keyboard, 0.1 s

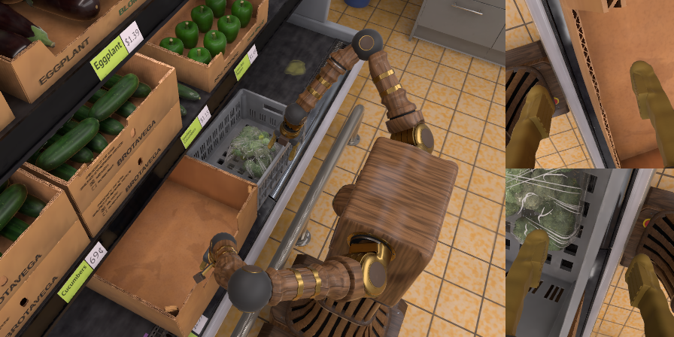R 159 1299 1019, -13 99 7, 86 14 -48, 70. L -57 1343 572, -12 99 7, -88 -14 45, 70. Camera 1493, 3 81 58, 100 -4 0

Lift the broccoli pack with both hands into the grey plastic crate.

R> a1 f9 w1 L> a1 f9
